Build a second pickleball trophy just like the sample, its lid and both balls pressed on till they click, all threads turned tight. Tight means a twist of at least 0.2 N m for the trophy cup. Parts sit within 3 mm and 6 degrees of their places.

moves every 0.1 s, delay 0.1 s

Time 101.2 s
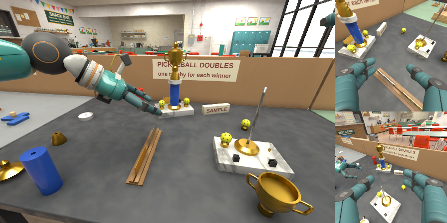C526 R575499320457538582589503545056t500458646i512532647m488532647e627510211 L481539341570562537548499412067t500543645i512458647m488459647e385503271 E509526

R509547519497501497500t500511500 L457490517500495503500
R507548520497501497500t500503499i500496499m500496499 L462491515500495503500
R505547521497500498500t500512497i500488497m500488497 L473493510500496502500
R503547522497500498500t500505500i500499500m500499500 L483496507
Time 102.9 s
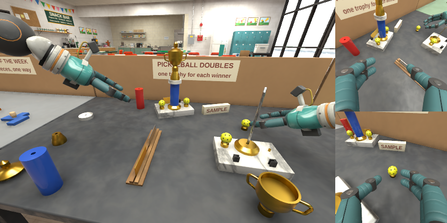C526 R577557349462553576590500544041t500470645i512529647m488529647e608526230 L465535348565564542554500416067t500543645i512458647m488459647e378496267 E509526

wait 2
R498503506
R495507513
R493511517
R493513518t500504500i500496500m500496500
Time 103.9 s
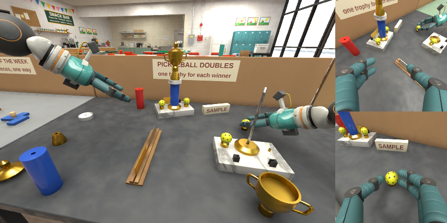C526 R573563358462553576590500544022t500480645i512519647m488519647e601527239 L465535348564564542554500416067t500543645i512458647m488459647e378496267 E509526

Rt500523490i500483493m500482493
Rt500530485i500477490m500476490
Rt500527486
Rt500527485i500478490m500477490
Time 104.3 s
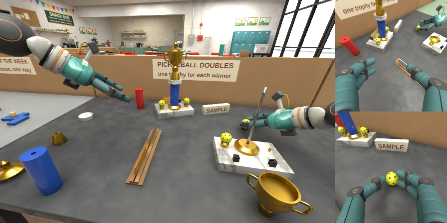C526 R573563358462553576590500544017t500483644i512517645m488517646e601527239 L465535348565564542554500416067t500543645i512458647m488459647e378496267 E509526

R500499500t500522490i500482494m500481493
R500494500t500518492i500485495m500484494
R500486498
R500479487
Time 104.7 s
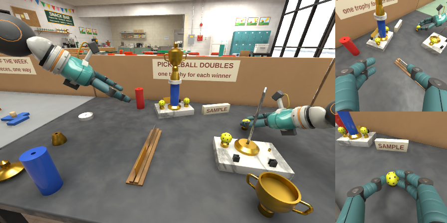C526 R573562358463553576590500544017t500483644i512517646m488518646e602526239 L465535348565564542554500416067t500543645i512458647m488459647e378496267 E509526

R499476474
R499480463
R499486456t500520491i500484494m500482494
R499490453t500523489i500481492m500480492e518502457
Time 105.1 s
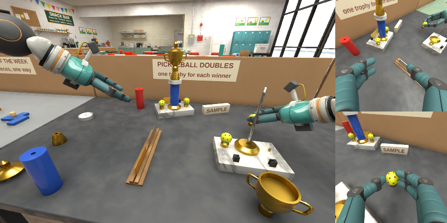C526 R573552343463553576590500544017t500483644i512517646m488518646e609527225 L465535347565564542554500416067t500543645i512458647m488459647e378496267 E509526

R498490452t500526487i500479491m500478491e516500457
R498491454t500527486m500477490e513499458
R498492458t500526487e510498461
R497500469m500478491e504500471
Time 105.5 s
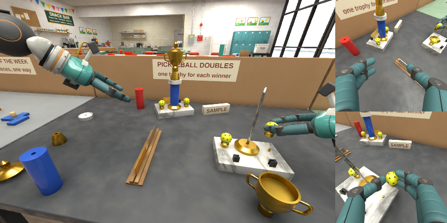C526 R572549325463553576590500544017t500483644i512516646m488517646e615527207 L465535348565564542554500416067t500543645i512458647m488459647e378496267 E509526

R494509483e498504483
R494513497t500523489i500482492m500480492e496505495
R496511504t500517493i500486495m500485495
R498506504i500487495
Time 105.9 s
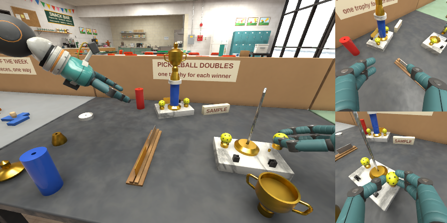C526 R570553319463553576590500544017t500483644i512516646m488517646e614529203 L465535348565564542554500416067t500543645i512458647m488459647e378496267 E509526

hold
hold
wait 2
Rt500516493i500488495m500486494
hold
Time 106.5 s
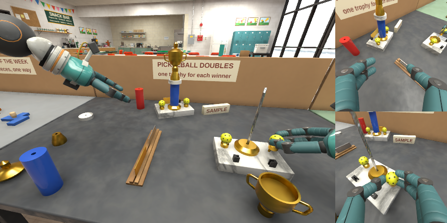C526 R570553319463553576590500544017t500482644i512516646m488517646e614529203 L465535348565564542554500416067t500543645i512458647m488459647e378496267 E509526

hold
R500501502499500501500
R499502504497500502500
R499504504496500502500t500518493i500487496m500486495
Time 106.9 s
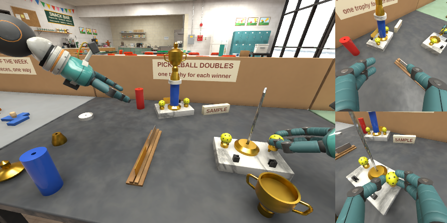C526 R570554320462554575590502544017t500482644i512516646m488517646e614529205 L465535348565564542554500416067t500543645i512458647m488459647e378496267 E509526

R499506503497500501500
R499506502499500501500
R500506500
Rt500517493i500488495
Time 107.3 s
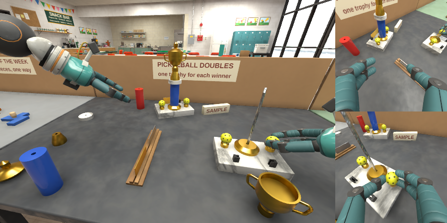C526 R570556321461555573590505544017t500482645i512516646m488517646e613529206 L465535348565564542554500416067t500543645i512458647m488459647e378496267 E509526

R500502500t500516493m500487495
Rt500515494i500489496m500488496
hold
R500501500i500490496
R500504500
R500507500
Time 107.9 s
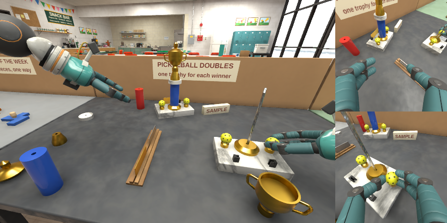C526 R570557321461555574590505544018t500482645i512516646m488517646e613530206 L465535348565564542554500416067t500543645i512458647m488459647e378496267 E509526

R500510500t500518492i500487495m500486495
R500512500t500521490i500485494m500484494
R501512500t500522489i500483493m500482493
R501511500t500523489i500482493
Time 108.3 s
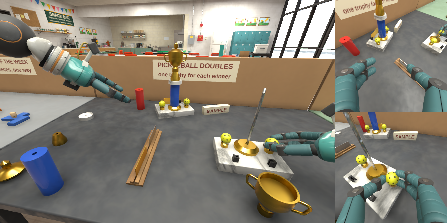C526 R570557321460554574590505544017t500482644i512516646m488517646e613530206 L465535348565564542554500416067t500543645i512458647m488459647e378496267 E509526

R501507500t500525488i500481492m500481492
R501503500t500527486i500480491m500479491
R500500500i500479491
R500497500
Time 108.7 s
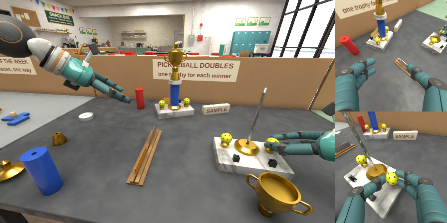C526 R570557321461555574590505544017t500483644i512516645m488517646e613530206 L465535348565564542554500416067t500543645i512458647m488459647e378496267 E509526

hold
hold
hold
hold
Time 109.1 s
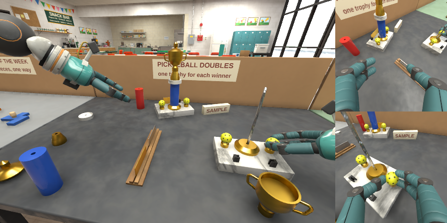C526 R569557321461556573590505544017t500483644i512516645m488517646e613530206 L465535348565564542554500416067t500543645i512458647m488459647e378496267 E509526

R500499500
R500500500t500520491i500485494m500484494
Rt500507497i500495498m500494498
Rt500499500i500501500m500501500
Rt500498500i500502500m500502500
Rt500497500i500503500m500503500
Rt500497500i500504500m500504500
R500501500t500492500i500508500m500508500
Rt500493501i500508501m500508501
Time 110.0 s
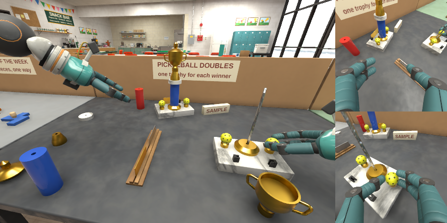C526 R569556321461555574590505544028t500477645i512521646m488522646e613530206 L465535348565564542554500416067t500543645i512458647m488459647e378496267 E509526

Rm500505501
hold
hold
hold
R503495494
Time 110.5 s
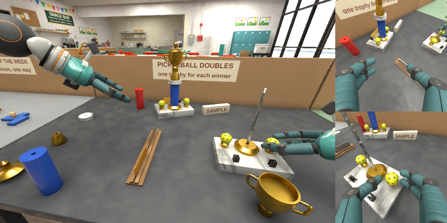C526 R570557321461555573590505544038t500472645i512527647m488527647e613530206 L465535348565564542554500416067t500543645i512458647m488459647e378496267 E509526

R505488487499500500500t500504500i500496500m500495500
R499482479497502499500t500505500i500495500m500494500
R488479475495505499500i500495500m500494500
R469486483492507498500t500505500i500495500m500494500
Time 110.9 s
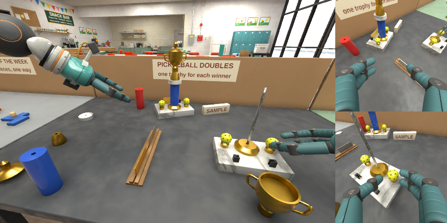C526 R568550313464559572591506541030t500476645i512523647m488523647e615528201 L465535347565564542554500416067t500543645i512458647m488459647e378496267 E509526

R452497494489509498500t500505500i500495500
R445501500488510498500t500508498i500494499m500493498
R445501501489510497500t500502500i500497500m500498499
R444500500489510497500t500508498i500494498m500493498e456515548
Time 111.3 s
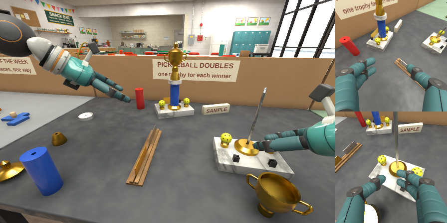C526 R549549311474570567596508528018t500482645i512518646m488517646e599539216 L465535348564564542554500416067t500543645i512458647m488459647e378496267 E509526

R444501499488510497500t500498501i500501500m500501500
R445502499488510497500m500502501
R446502500488509498500i500502501m500503501
R445502499488509498500i500501501e443496537
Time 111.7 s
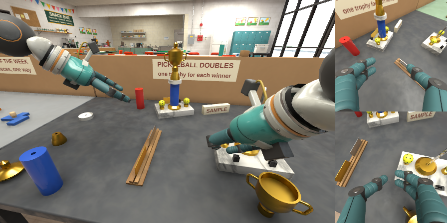C526 R525550310487581557599508512018t500482645i512517646m488517646e576542235 L465535348564564542554500416067t500543645i512458647m488459647e378496267 E509526

R445501499489510497500e444491533
R444501499489510497500e441487528
R445501500488509497500e441483523
R448502500489509498500e444481518
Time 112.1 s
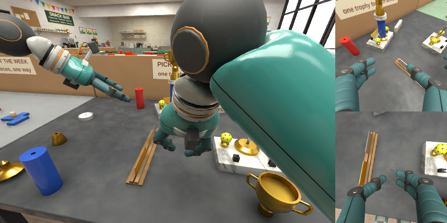C526 R501551310498591542600504496020t500481645i512518647m488517646e550536248 L465535348564564542554500416067t500543645i512458647m488459647e378496267 E509526

R454502499491508498500e451481513
R466501499493506499500e465484508
R479500500495504500500
R490501500
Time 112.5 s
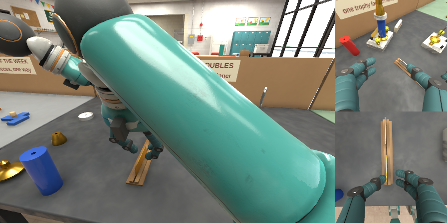C526 R482551309505596529599500484020t500481645i512518647m488517646e534529252 L465535348565564542554500416067t500543645i512458647m488459647e378496267 E509526

R497501500500500500500
hold
hold
hold
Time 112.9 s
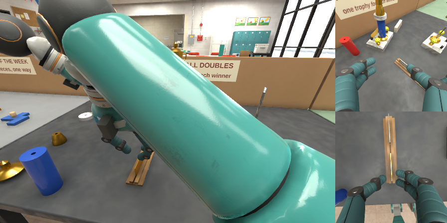C526 R482552309505596529599500484020t500481645i512518647m488517646e533529252 L465535348565564542554500416067t500543645i512458647m488459647e378496267 E509526

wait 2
R501506502
R502513504
R502518506
R502520506t500504500i500495500m500496500
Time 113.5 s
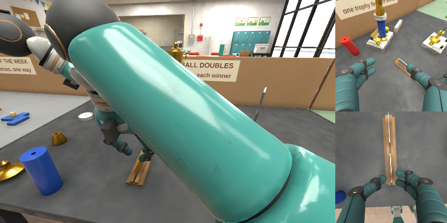C526 R482556310505596529599500484020t500481645i512518647m488517646e534530251 L465535348565564542554500416067t500543645i512458647m488459647e378496267 E509526

R501518504t500505500m500495500
R501514503i500495500
Rt500505500i500494500m500495500
R500502501t500505500i500494500m500495500
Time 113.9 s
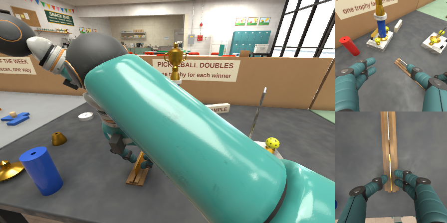C526 R483563312505596529599500484011t500485645i512513647m488513647e535531250 L465535348565564542554500416067t500543645i512458647m488459647e378496267 E509526

Rt500505500i500494500m500495500
Rt500505500i500494500m500495500
Rt500505500i500495500m500495500
Rt500501500i500499499m500499500
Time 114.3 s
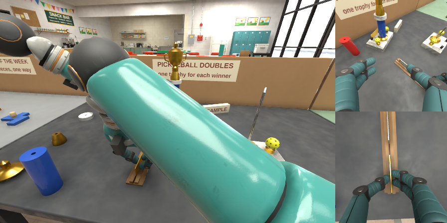C526 R483563312505596529599500484000t500491646i512507647m488508647e535531250 L465535348565564542554500416067t500543645i512458647m488459647e378496267 E509526

R500498500t500504498i500496498m500497499
R500492500t500508496i500493496m500494497
R502484501500499500500t500510495i500491496m500492496
R509478508500494500500
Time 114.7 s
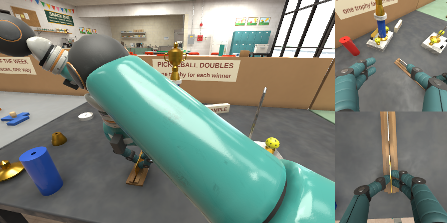C526 R483560312505596529599500484000t500492645i512506647m488507647e534530251 L465535348565564542554500416067t500543645i512458647m488459647e378496267 E509526

R518475515500488500500t500510495i500491496e518491517
R524479520500484500500
R526485521499482500500
R526489518499482500500
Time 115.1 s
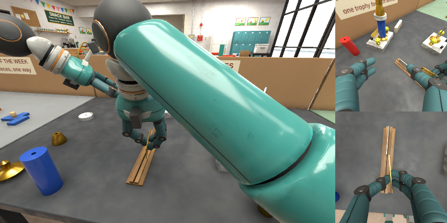C526 R491551319499596530600500503000t500492645i512506646m488507646e544526258 L465535348565564542554500416067t500543645i512458647m488459647e378496267 E509526

R526490514500482500500
R528492509500482500500
R529494504500482500500
R530496500500482500500
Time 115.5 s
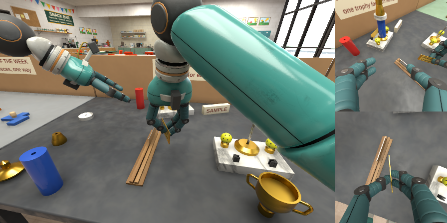C526 R502546324491596528595500531000t500492645i512506646m488507646e556526260 L465535348565564542554500416067t500543645i512458647m488459647e378496267 E509526

R530497497500483500500
R530497494500483500500e533501496
R531498491499482500500e539497496
R531498489499482500500e545491496
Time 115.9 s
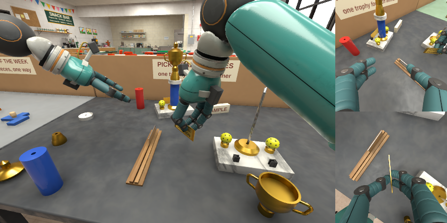C526 R516545322484596525583499555000t500492645i512506646m488507646e571526258 L465535348565564542554500416067t500543645i512458647m488459647e378496267 E509526

R531499488500482500500e549487495
R532500487500482500500e550484493
R532500486499482501500e543487489
R532499485499482501500e534491485
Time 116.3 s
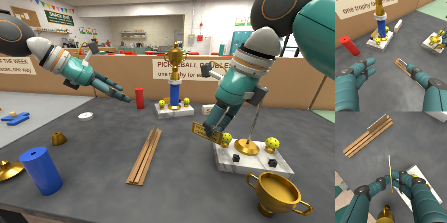C526 R531544316477596519562499578000t500492645i512506646m488507646e591520255 L465535348565564542554500416067t500543645i512458647m488459647e378496267 E509526

R532500484499482500500e529495483
R531500485500482500500e527495483
R532501485500482500500
R531500486499483500500
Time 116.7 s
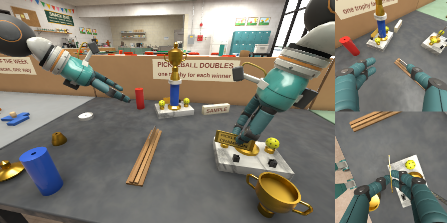C526 R543545310473596513542499591000t500492645i512506646m488507646e604517247 L465535348565564542554500416067t500543645i512458647m488459647e378496267 E509526

R529502489499484500500
R522507499500488500500
R515511510500492500500
R508512514
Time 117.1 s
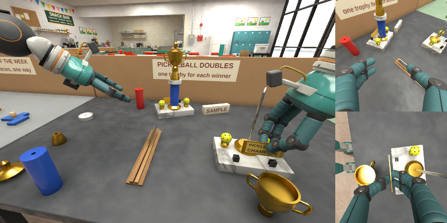C526 R555547307471596507522500598000t500492645i512506646m488507646e609515244 L465535348565564542554500416067t500543645i512458647m488459647e378496267 E509526

R503510512
R500505507
hold
hold
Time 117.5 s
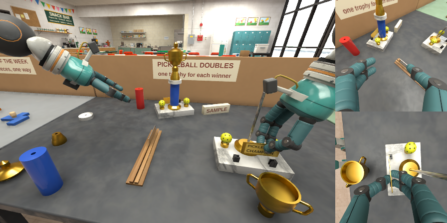C526 R556550312471596506520500598000t500492645i512506646m488507646e608515245 L465535347564564542554500416067t500543645i512458647m488459647e378496267 E509526

hold
hold
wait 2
R499503500502501499500
R498505500504502499500
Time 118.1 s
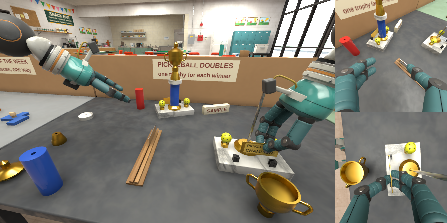C526 R556550312472596507521498598000t500492645i512506646m488507646e608515245 L465535348565564542554500416067t500543645i512458647m488459647e378496267 E509526

R498507499504502499500
R499508499503502499500
R500508500
R499507500
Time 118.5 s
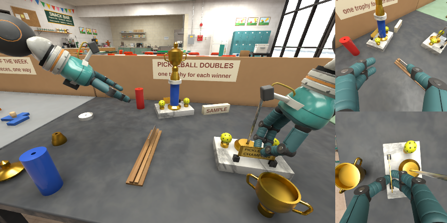C526 R555554311473596512523494597000t500492645i512506646m488507646e608518242 L465535348565564542554500416067t500543645i512458647m488459647e378496267 E509526

R500504500
hold
hold
hold
R500503501
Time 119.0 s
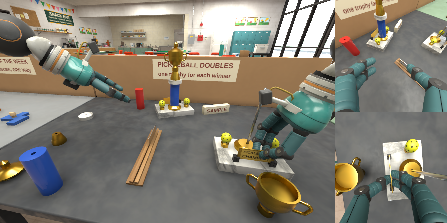C526 R555555311473596512523494597000t500492645i512506646m488507646e608518242 L465535348565564542554500416067t500543645i512458647m488459647e378496267 E509526

R500505501
R500506500
R500505499t500507497i500494498m500494498
R500503499t500502499i500498499m500498499
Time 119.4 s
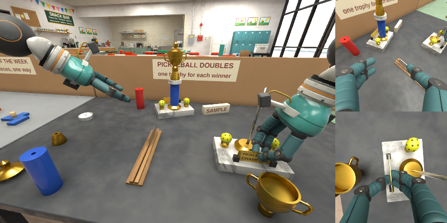C526 R555557311473596512523494597000t500492645i512506647m488507646e608519241 L465535348565564542554500416067t500543645i512458647m488459647e378496267 E509526

R500501500t500499500i500501500m500501500
Rt500498500i500502500m500502500
Rt500497500i500503500m500504500
Rt500496500i500504500m500505500
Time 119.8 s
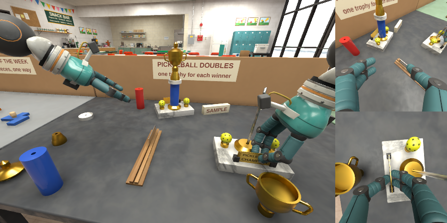C526 R555557312473596512523494597002t500490645i512508647m488509646e608519241 L465535348565564542554500416067t500543645i512458647m488459647e378496267 E509526

Rt500494500i500507500m500506500
hold
Ri500504500
hold
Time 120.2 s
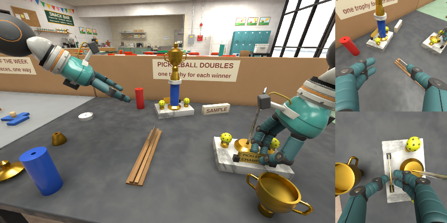C526 R555557312473596512523494597013t500484645i512515647m488515646e608519241 L465535348565564542554500416067t500543645i512458647m488459647e378496267 E509526

hold
hold
R502493499
R503483498t500496500i500505500m500505500
R499471496501500501500t500487500i500513500m500513500
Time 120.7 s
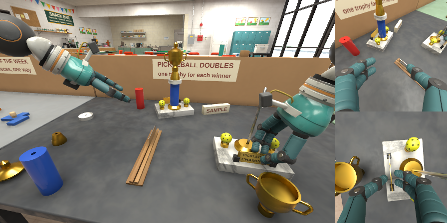C526 R556552311473596512523494597017t500482645i512517647m488516646e609518241 L465535348565564542554500416067t500543645i512458647m488459647e378496267 E509526

R491465494501500503500t500481500i500520500m500520500
R474476494501500506500t500484500
R458492494501500508500
R450500494501499509500
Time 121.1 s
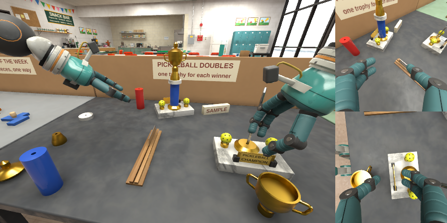C526 R542544308464592514524494597052t500465645i512534647m488534647e606518244 L465535348564564542554500416067t500543645i512458647m488459647e378496267 E509526

R448501494501499509500
R449502494501500509500
R449502494501500510500
R450502493501500510500
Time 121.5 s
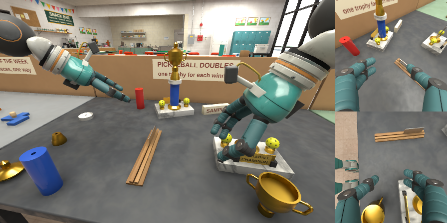C526 R522544306453587515524496597054t500464645i512535647m488535647e596525247 L465535348564564542554500416067t500543645i512458647m488459647e378496267 E509526

R449502493502500509500
R449502494502500509500
R450502494502500509500
R449502494502500509500
